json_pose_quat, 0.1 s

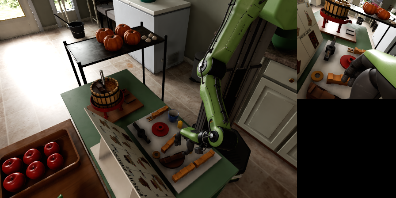R 321 -480 107, 1 -24 -97, -97 -24 5, 33, tips 15 23 124, 23 71 125, 6 71 126, -10 40 66. Base. Camera 696 -680 771, -72 12 -68, 18 98 -2
{"arm": {"position": [0.321, -0.480, 0.107], "rotation": [0.092, 0.783, -0.611, 0.080], "gripper": 0.033, "thumb": [0.015, 0.023, 0.124], "index": [0.023, 0.071, 0.125], "middle": [0.006, 0.071, 0.126], "ring": [-0.010, 0.040, 0.066]}, "base": [0.000, 0.000, 0.000]}

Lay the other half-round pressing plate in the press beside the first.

{"arm": {"position": [0.321, -0.479, 0.100], "rotation": [0.098, 0.769, -0.627, 0.077], "thumb": [0.015, 0.022, 0.124], "index": [0.023, 0.072, 0.125], "ring": [-0.010, 0.041, 0.065]}}
